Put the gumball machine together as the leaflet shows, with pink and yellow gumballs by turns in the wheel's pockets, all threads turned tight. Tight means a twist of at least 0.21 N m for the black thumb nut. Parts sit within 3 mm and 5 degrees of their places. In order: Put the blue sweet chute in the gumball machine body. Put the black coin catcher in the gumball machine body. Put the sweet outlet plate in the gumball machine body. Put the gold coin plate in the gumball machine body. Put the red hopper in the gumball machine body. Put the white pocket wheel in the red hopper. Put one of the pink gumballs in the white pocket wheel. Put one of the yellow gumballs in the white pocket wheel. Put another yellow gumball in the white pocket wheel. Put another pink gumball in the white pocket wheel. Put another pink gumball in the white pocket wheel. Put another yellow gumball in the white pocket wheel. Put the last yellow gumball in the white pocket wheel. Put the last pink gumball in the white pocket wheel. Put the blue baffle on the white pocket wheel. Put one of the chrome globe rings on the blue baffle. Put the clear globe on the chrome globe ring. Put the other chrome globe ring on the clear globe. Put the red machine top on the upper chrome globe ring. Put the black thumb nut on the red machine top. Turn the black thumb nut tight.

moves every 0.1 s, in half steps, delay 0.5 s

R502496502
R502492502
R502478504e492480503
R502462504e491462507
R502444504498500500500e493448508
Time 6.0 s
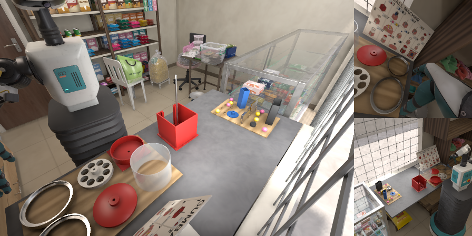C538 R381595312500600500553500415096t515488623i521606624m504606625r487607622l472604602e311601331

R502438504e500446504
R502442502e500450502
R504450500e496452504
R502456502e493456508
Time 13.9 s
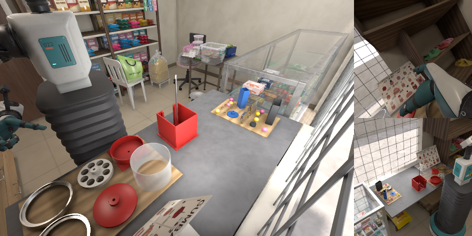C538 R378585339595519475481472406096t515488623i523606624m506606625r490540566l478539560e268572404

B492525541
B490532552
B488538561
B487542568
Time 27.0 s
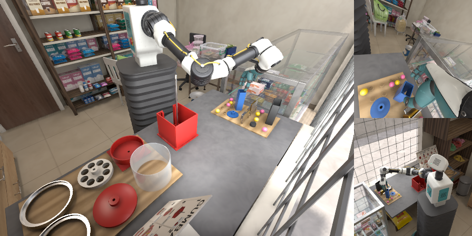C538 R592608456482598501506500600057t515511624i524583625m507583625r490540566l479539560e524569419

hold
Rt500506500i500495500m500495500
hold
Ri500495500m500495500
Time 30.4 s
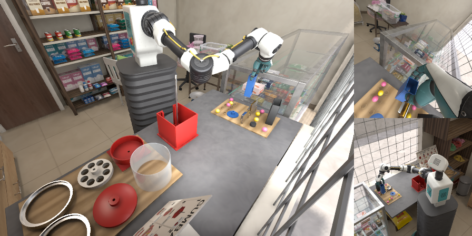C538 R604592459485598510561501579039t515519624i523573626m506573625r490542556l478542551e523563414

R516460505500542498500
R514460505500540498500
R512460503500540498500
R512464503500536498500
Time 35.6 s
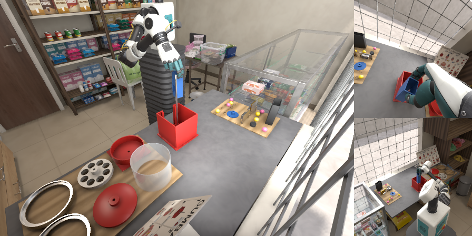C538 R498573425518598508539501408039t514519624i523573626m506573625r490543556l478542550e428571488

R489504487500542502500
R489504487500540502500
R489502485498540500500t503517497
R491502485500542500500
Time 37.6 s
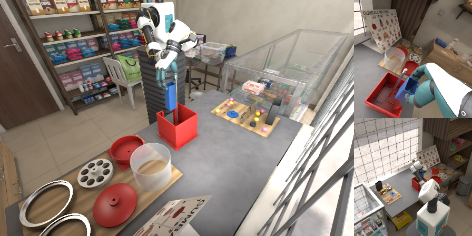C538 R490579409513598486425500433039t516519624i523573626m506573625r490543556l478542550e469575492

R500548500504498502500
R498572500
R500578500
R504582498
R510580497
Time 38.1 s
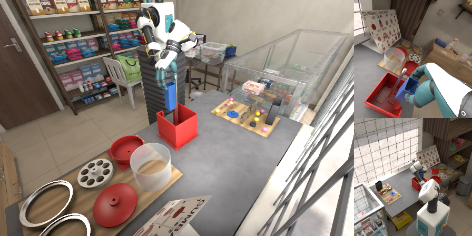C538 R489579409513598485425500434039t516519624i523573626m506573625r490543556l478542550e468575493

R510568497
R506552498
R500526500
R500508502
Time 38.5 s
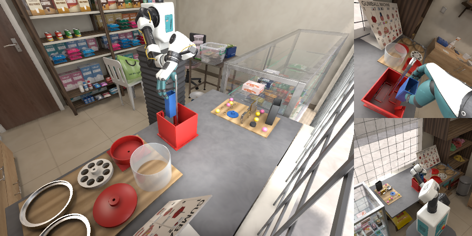C538 R489592408512598487426500433039t514519624i523573626m506573625r490543556l478542550e466579495

hold
hold
hold
hold
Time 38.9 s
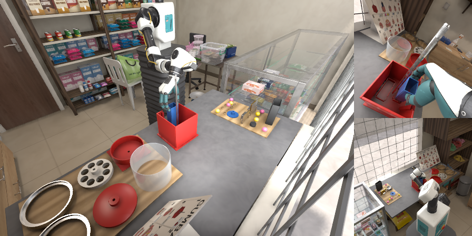C538 R491608407512598487426500433039t514519624i523573626m506573625r490543556l478542550e466584498

R500494504t502517497
hold
hold
R498494504
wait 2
R498496502502500496500
R492498499505500492500
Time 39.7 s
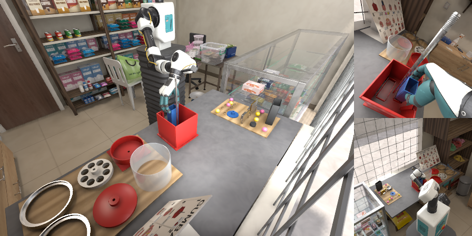C538 R491608407512598487426500433039t515519624i523573626m506573625r490543556l478542550e466584498

R486498499507500490500
R486500499507500490500
R490500501507500490500
R494502502
R496502502
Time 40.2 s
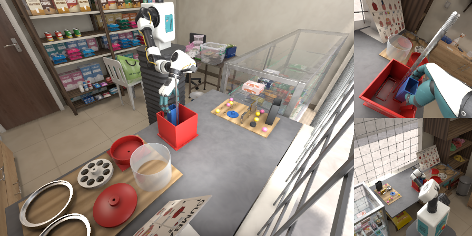C538 R491608407514598488426503433039t515519624i523573626m506573625r490543556l478542550e465583498

R498502502
R498498500
R496498500
R494496498
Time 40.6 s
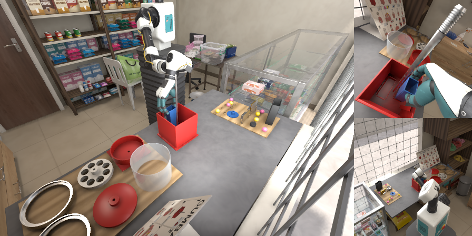C538 R489609406520598492426510433039t515519624i523573626m506573625r490543556l478542550e462583496

R496498500
R500498504498500502500
R506500506496500504500
R509500509494500506500
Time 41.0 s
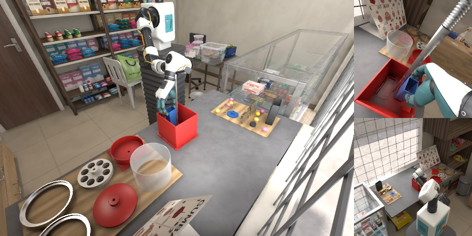C538 R488610406520598493426510433039t515519624i523573626m506573625r490543556l478542550e461583496

R511500507494500506500
R514498505494500506500
R514498503496500506500
R510500505496500506500
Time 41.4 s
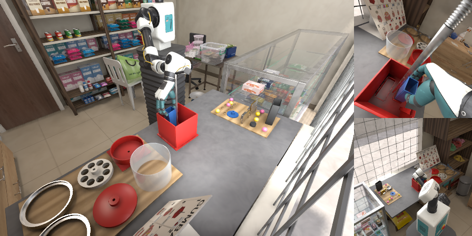C538 R488611405519598492426509433039t515519624i523573626m506573625r490543556l478542550e461583496

R506502506
R502506506
R500506506498500500500
R498508506
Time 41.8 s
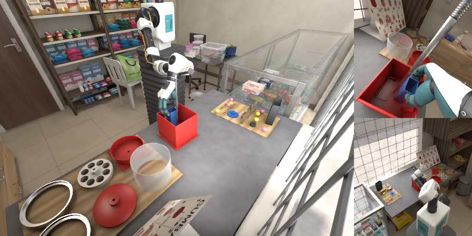C538 R490611406516598488426504433039t515519624i523573626m506573625r490543556l478542550e463584498

R497508508
R498508506
R498506506
R500502504
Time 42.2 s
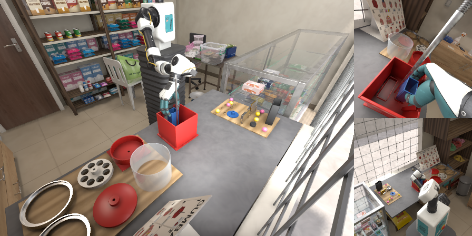C538 R491613406514598487426501433039t515519624i523573626m506573625r490543556l478542550e465585499

hold
hold
hold
Rt501511498i500494499m500496499
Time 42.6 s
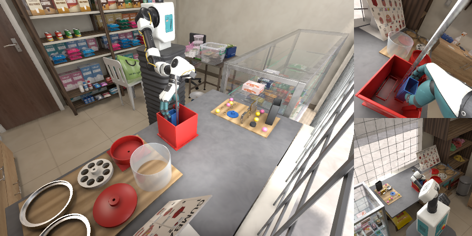C538 R491615407514598486426501433039t515519624i523573626m506573625r490543556l478542550e464586500

Rt500503500i500499500m500499500
Rt500498500i500502500m500502500
Rt500497500i500504500m500504500
Rt500496500i500505500m500505500
Rm500503500
Rm500501500r500499502l500499501
Rr500498504l500499503
Rl501498506
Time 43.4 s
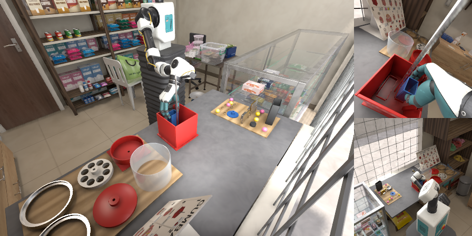C538 R491616407513598486426501433043t515517625i524575626m506575625r490543556l478542550e464586500

Rr500499506l500500504
Rt500501500l500500502
Rr500500504l500500502
Rr500500502
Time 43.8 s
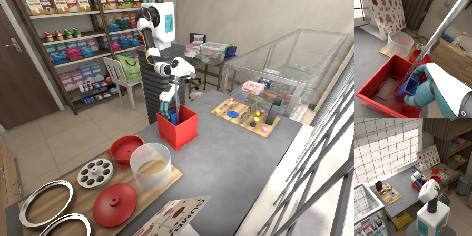C538 R491616407514598486426501433050t515514625i524579626m506579625r490543556l478541551e464586500

Rr500500502
R500480502r500500502l500500502
R500456504
R505442514498508502500l501500501
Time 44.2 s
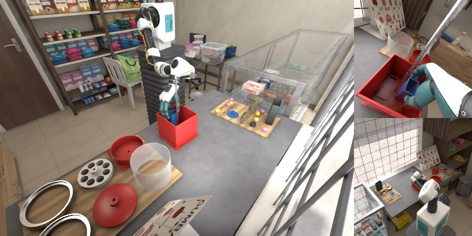C538 R491616407514598486426501433050t515514625i524579626m506579625r490540563l478540556e464586500

R513448533496516504500
R526458556496524504500l501499501
R532464575496528506500t500498500i500502500m500503501
R534470577496526504500t500486500i500514500m500515501
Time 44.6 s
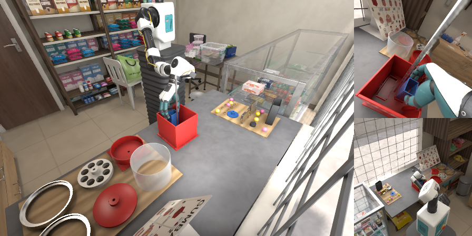C538 R491612407514598486426501433049t515515625i524579626m506579625r490541566l478540559e465585499

R527476566496522504500t500478500i500519500m500522500
R515484543498514502500
R506492521i500509499
hold
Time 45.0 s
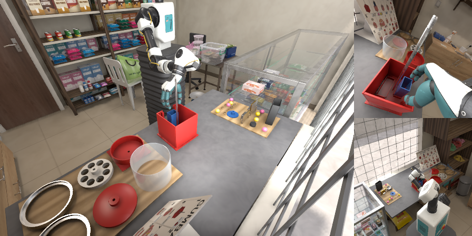C538 R494605414510598482419498442049t515515625i524579626m506579625r490541566l479539559e468586501

hold
Ri500501500
B501500501
B504497509
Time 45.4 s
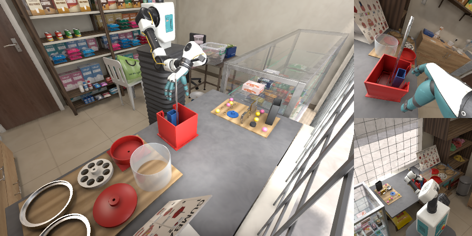C538 R499601425505598479412495453090t514494625i524598626m507600625r490540566l479539560e475588507

B510492522
B516488536
B523484548
B528481559
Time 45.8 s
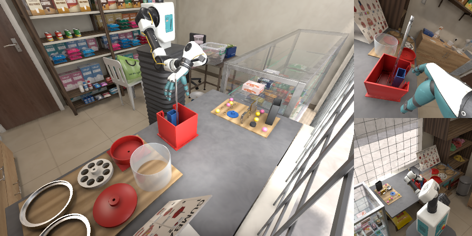C538 R499601424505598479412495453094t515492624i524601625m507601625r490540566l479539560e476588507

B532478567
B535477574
B536476576
B536476577
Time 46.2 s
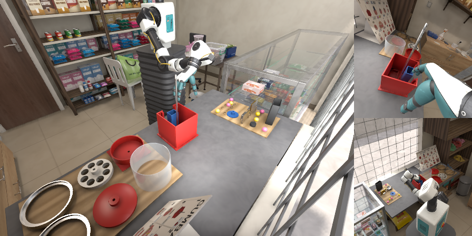C538 R513601422507598479416495447094t515492624i524601625m507601625r490540566l479539560e482588502

B534477574
B533478570
B529480562
B524483552
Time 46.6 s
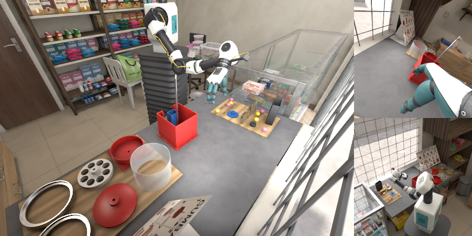C538 R553601418511598482428495431094t515492624i524601625m507601625r490540566l479539560e505588492

B518487540
B512491527
B506496513
hold
